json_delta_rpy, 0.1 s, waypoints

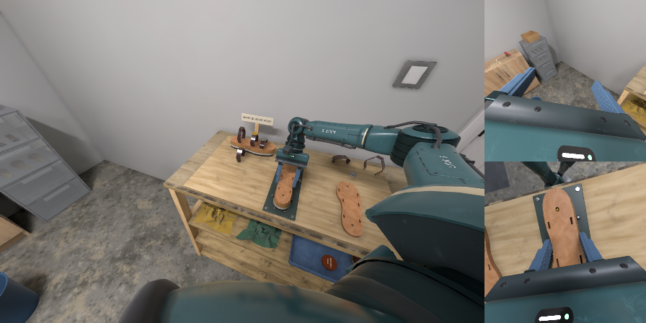R 417 -371 870, -30 32 -90, 73 68 0, 53. L 397 418 1234, 95 11 -29, -1 -92 -39, 110. Base. Head -26 40. Camera 103 -35 1325, 69 -33 -64, -43 -90 0

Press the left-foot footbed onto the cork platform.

{"right": {"position": {"x": -0.1, "y": 0.0, "z": 3.1}, "rotation": {"roll": -0.4, "pitch": -0.1, "yaw": 0.3}, "grip": 0.40}, "left": {"position": {"x": 2.4, "y": -1.4, "z": 0.3}, "rotation": {"roll": 0.1, "pitch": 0.2, "yaw": 0.0}}, "base": {"forward": 0.1, "left": 0.0, "turn_left": 0.0}, "head": {"pan": 0.6, "tilt": 0.0}}
